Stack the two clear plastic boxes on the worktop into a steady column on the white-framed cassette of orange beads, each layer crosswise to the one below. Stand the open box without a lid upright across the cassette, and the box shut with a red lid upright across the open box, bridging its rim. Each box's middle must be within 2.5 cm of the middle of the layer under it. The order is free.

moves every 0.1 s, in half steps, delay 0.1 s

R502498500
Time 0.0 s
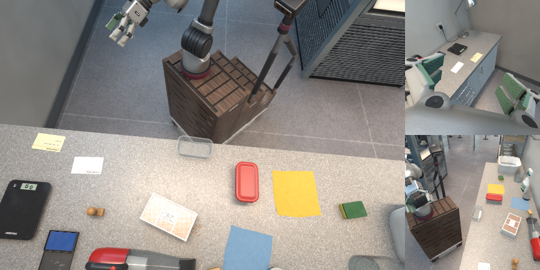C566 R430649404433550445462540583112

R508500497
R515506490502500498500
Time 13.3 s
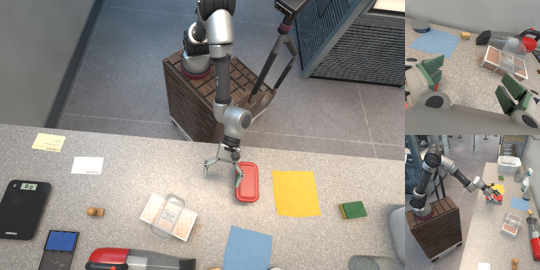C566 R535708292481555419403500522112

R598520552500486500500
R595520552500486500500
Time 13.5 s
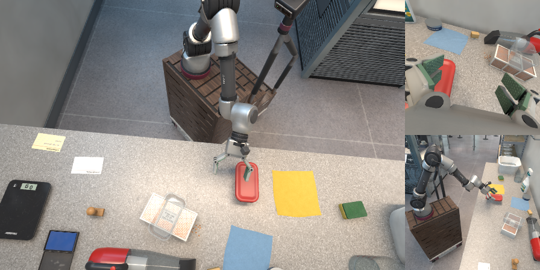C566 R545711297485555418402500518112

R585516546500486500500
R574514541500488498500
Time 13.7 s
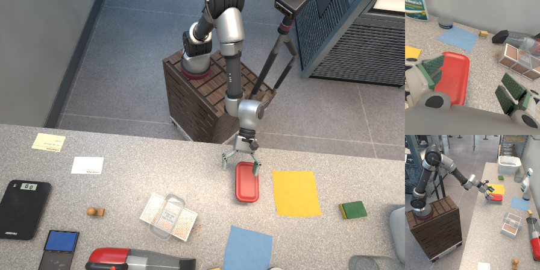C566 R555713303489554417401499513112

R555508529500490498500
R536506520
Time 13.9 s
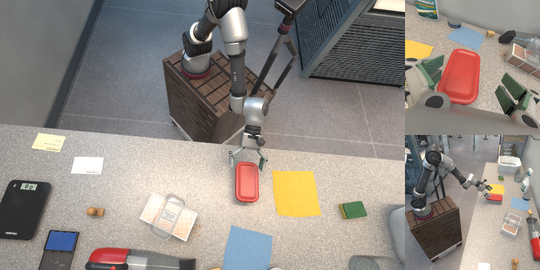C566 R562715306492554417400500509112

R517502512
R505498507500498500500
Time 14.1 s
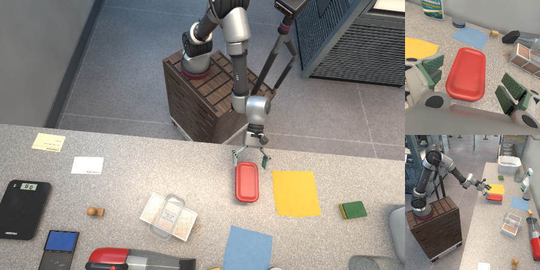C566 R565715308493555416400500508112

hold
hold
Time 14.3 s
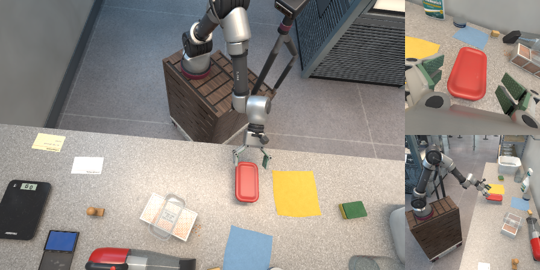C566 R565715308494555416400500507112

R501504494
R502512486500498500500
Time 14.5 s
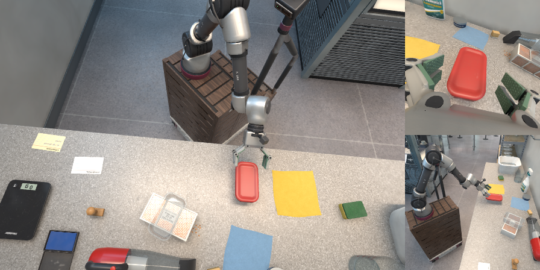C566 R565715308494555416400500507112

R501524472
R499532462
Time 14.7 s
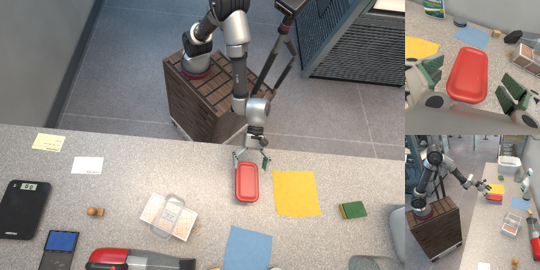C566 R565718306495555417400500506112

R497536455
R497530459498498500500
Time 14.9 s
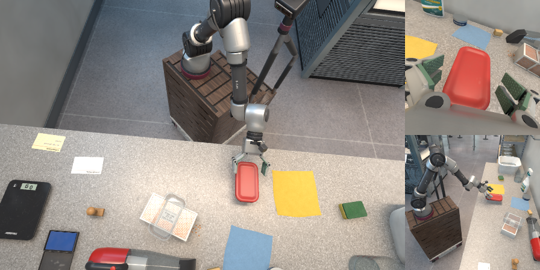C566 R565722301495555417400500506112

R498522469
R498512482
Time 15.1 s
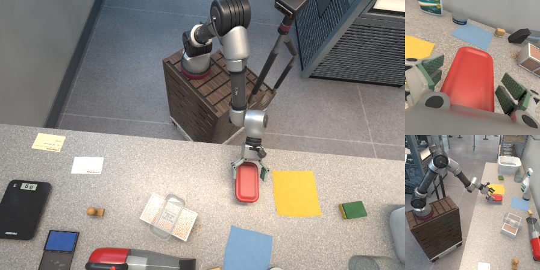C566 R564725296495555416400500506112

R501504492
hold
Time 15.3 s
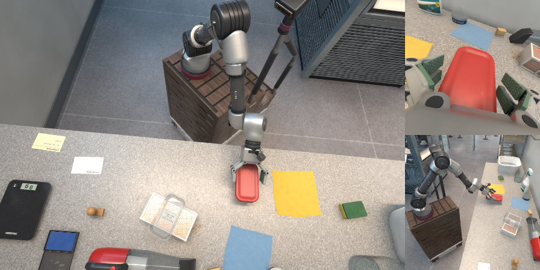C566 R564727294495554416400500505112

hold
R500496504500500500483
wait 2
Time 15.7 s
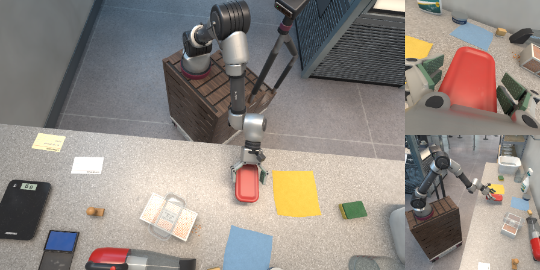C566 R564727294495554416400500505112

hold
hold
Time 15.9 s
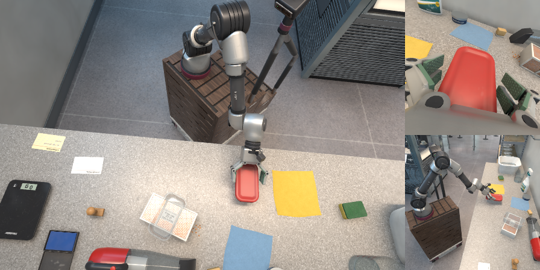C566 R564727294495554416400500505110

hold
hold
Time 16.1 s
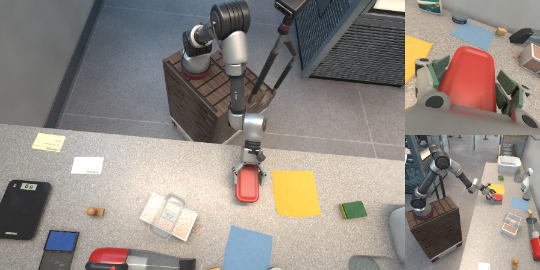C566 R564727294495554416400500505097

hold
R500484502500500500497
R500472502
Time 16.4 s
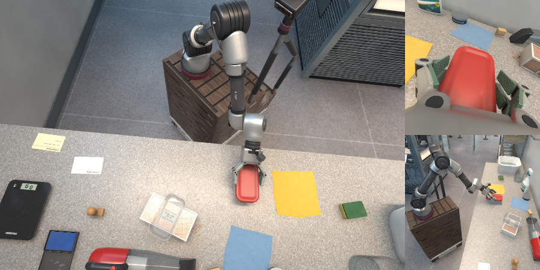C566 R564727294495554416400500505097

R500454502
R498444502500498500500
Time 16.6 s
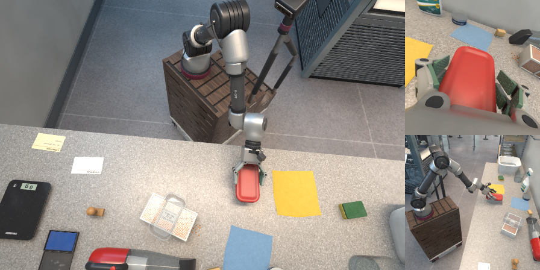C566 R564724294495555416400500505097

R496450502
R496466502
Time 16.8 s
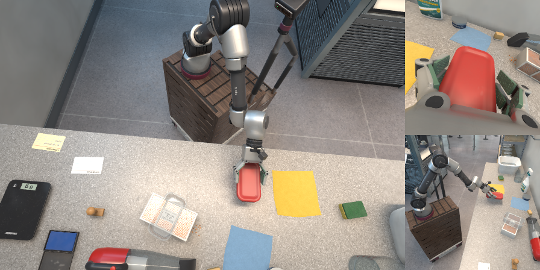C566 R564719294496555416400500505097

R498482502
hold
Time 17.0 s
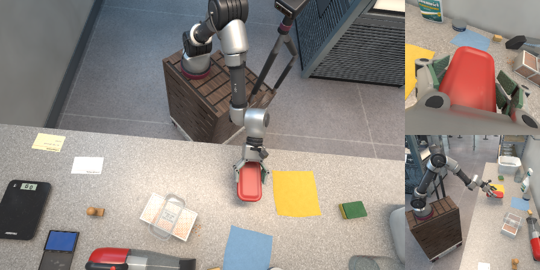C566 R564716294496555416400500504097

hold
hold
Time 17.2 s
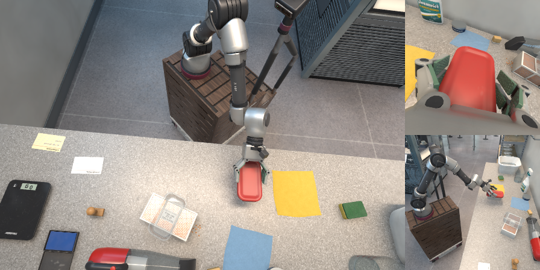C566 R563715294496555416400500504097

hold
R496482502500498500500
R490464499502496500500
